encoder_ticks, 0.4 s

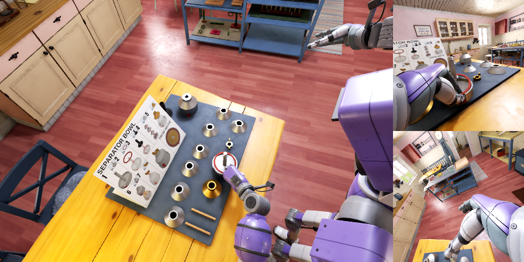R joints 51 134 14 128 102 -80 156, 357 -334 1405, 84 14 -52, -3 -95 -30, 96, tips 15 -12 123, 21 106 124, 4 106 125, -13 107 122. L joints 50 48 -62 132 3 -52 83, 436 19 973, 27 -50 -82, -93 10 -37, 0, tips 15 -38 125, 16 -56 125, 7 -44 73, -10 -40 64. Torso joints 483. Base. Camera 302 387 1874, 36 -42 -84, -83 -55 -8
2626,3574,2211,3504,3209,1133,3822,96,15,-12,123,21,106,124,4,106,125,-13,107,122,2622,2589,1345,3544,2077,1458,2992,0,15,-38,125,16,-56,125,7,-44,73,-10,-40,64,483,0,0,2048

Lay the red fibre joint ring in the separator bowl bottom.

2626,3575,2211,3505,3209,1133,3822,96,15,-12,123,21,106,124,4,106,125,-13,107,122,2701,2582,1339,3517,2278,1407,2960,0,15,-39,124,16,-54,125,7,-44,73,-10,-40,65,483,0,0,2048
